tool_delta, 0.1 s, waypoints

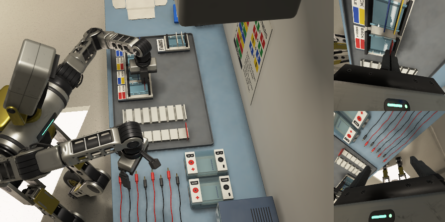R -99 1227 612, 0 100 0, -42 0 -91, 110. L -97 1469 1159, 0 100 0, 99 0 11, 2. Base. Camera 1559, 0 83 56, 100 0 0

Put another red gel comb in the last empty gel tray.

R501501500 L500501511500500501498 B500500500
